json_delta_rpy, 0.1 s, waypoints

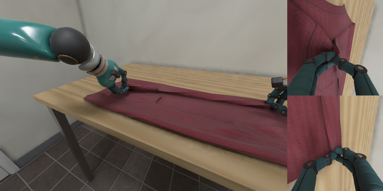R 628 -227 32, 66 1 -76, 76 0 66, 0, tips 0 -4 142, 12 7 145, -12 7 145. L 514 285 46, 74 0 -67, 67 2 74, 0, tips 0 3 141, 12 -8 145, -12 -7 145. Base. Head 26 29. Camera 187 40 217, 79 38 -48, 43 -90 0

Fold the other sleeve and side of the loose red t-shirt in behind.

{"right": {"position": {"x": -12.4, "y": -0.3, "z": -0.2}, "thumb": {"thumb_x": 0.0, "thumb_y": 21.1, "thumb_z": -13.3}, "index": {"index_x": 0.0, "index_y": -19.0, "index_z": -10.2}, "middle": {"middle_x": 0.0, "middle_y": -19.0, "middle_z": -10.3}}, "left": {"position": {"x": -11.5, "y": 0.2, "z": -3.9}, "rotation": {"roll": 0.1, "pitch": 4.4, "yaw": 0.0}, "thumb": {"thumb_x": 0.0, "thumb_y": -19.5, "thumb_z": -12.2}, "index": {"index_x": 0.0, "index_y": 20.5, "index_z": -10.7}, "middle": {"middle_x": 0.0, "middle_y": 17.8, "middle_z": -9.2}}, "base": {"forward": 0.4, "left": 0.0, "turn_left": 0.0}, "head": {"pan": -0.2, "tilt": 0.0}}
